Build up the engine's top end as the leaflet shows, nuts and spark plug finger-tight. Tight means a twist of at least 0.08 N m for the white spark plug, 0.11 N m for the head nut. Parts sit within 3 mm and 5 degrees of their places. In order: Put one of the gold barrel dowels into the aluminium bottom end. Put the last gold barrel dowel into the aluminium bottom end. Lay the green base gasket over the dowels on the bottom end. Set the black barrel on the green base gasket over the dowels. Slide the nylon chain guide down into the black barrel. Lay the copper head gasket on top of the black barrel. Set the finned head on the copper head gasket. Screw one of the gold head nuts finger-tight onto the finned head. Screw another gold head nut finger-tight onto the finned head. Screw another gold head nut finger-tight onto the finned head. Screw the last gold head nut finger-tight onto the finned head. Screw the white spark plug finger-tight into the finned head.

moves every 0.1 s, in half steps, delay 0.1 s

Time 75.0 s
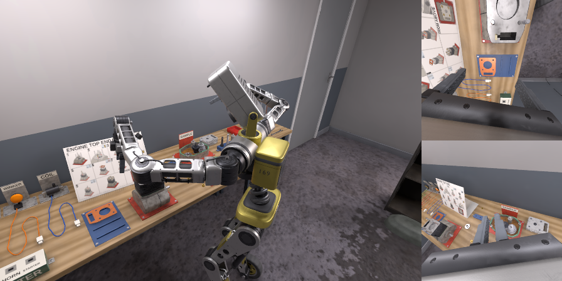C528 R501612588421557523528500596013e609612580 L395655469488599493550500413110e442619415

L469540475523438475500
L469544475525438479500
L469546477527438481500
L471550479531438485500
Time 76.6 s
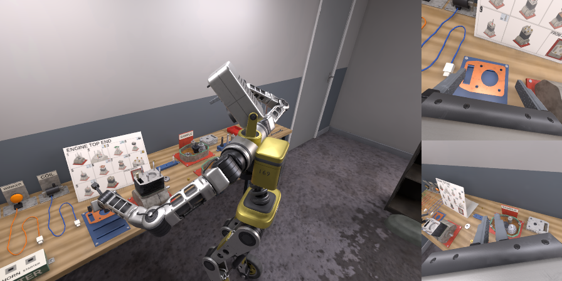C528 R501612588421557522528500596013e609612580 L372704456454569556577500564110e457653387

hold
hold
hold
hold
L483528515502500500500
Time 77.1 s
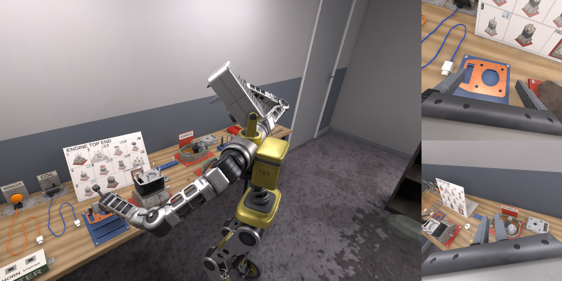C528 R501612588421557522528500596013e609612580 L372706456454569556577500564110e458654388

L469556531
L477560527
L492544510500498502500
L500524498
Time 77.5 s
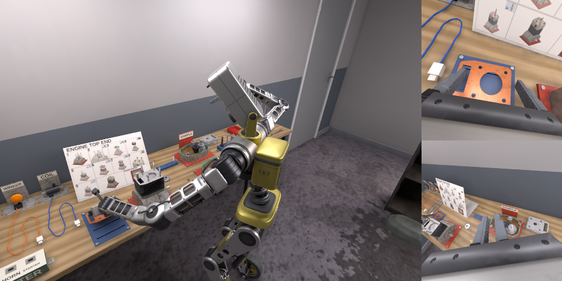C528 R501612588421557522528500596013e609612580 L368716460454568556577499564110e456658398

hold
L498500500
hold
hold
L500500500500500500488
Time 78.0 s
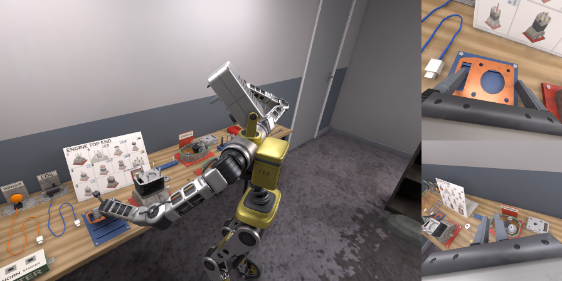C528 R501612588421557522528500596013e609612580 L368718460453568556576500565110e456660399

hold
hold
hold
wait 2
L500484500
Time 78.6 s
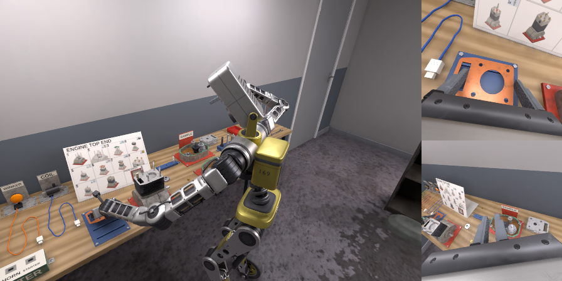C528 R501612588421557522528500596013e609612580 L368718460453568556576500565102e456660399

L500468500
L500444500
L504426500
L508410500
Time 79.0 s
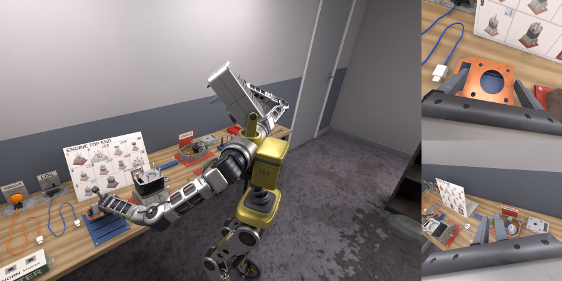C528 R501612588421557522528500596013e609612580 L368710460453568556576500565102e456657396

L512400501
L520400501
L528400503
L538404504
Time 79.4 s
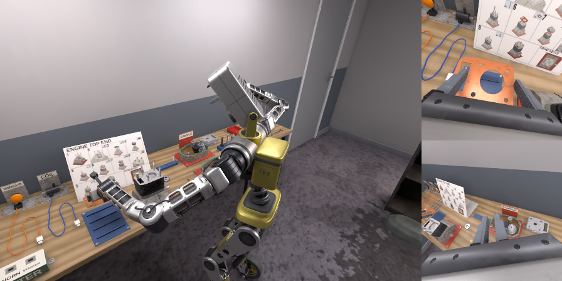C528 R501612588421557522528500596013e609612580 L372689460453568556576500565102e455649387

L546408504
L558416506
L568424511
L577434515
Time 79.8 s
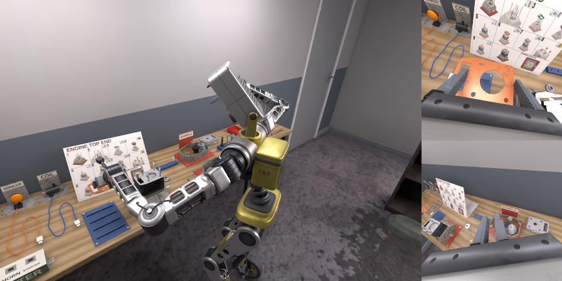C528 R501612588421557522528500596013e609612580 L383670461452568556576500565102e457641379

L583444520
L587456526
L591466534
L590476544
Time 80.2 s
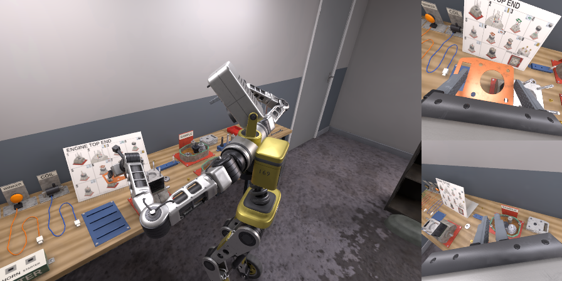C528 R501612588421557522528500596013e609612580 L401659465452568556576500565102e460636373

L586484554
L577494565
L569502571
L553512562
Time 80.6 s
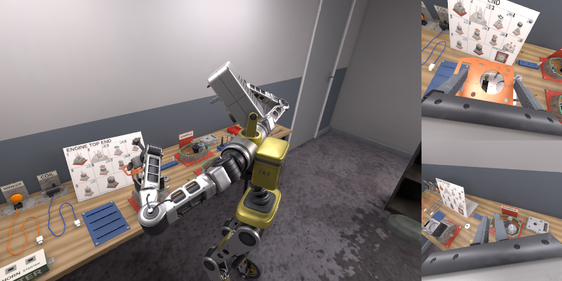C528 R501612588421557523528500596013e609612580 L419656477452568556576500565102e458638376

L536518548
L517514525500502500500
L506506508
hold
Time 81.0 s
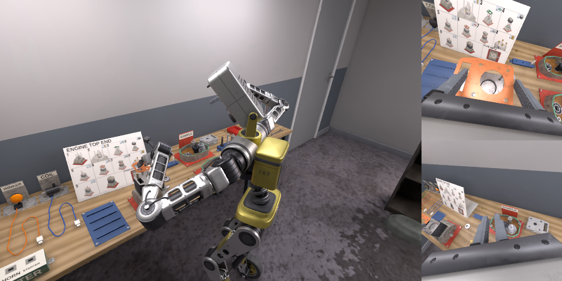C528 R501612588421557522528500596013e609612580 L425659485453568556577500564102e454643385

hold
hold
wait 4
L498512500
L498524500500500498500
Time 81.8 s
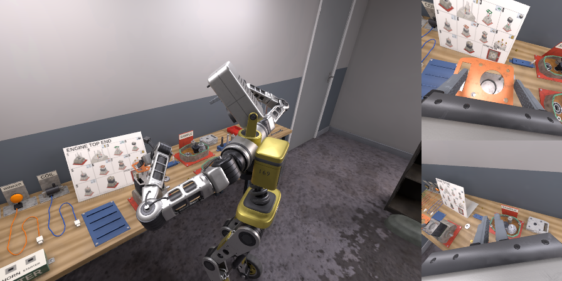C528 R501612588421557522528500596013e609612580 L425659485453568556577500564102e454643385

L500530500
L500526500
L500516500
hold
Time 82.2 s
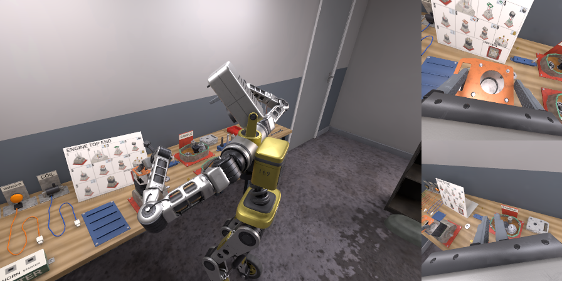C528 R501612588421557522528500596013e609612580 L425665485454568556577499564102e455645385

L500500500
hold
L500502500
L500518500
L500538500e506506494
